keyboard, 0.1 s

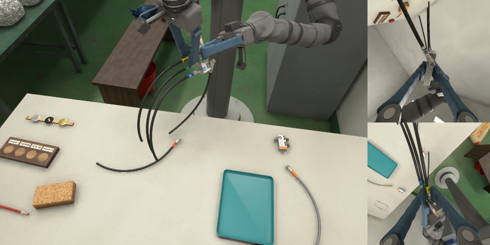R 0 440 566, 13 98 13, -67 -1 75, 10. L 32 446 594, -75 -14 -64, 61 -49 -61, 16. Camera 753, -3 78 62, 100 4 0

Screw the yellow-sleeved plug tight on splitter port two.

R> x10 L> x16
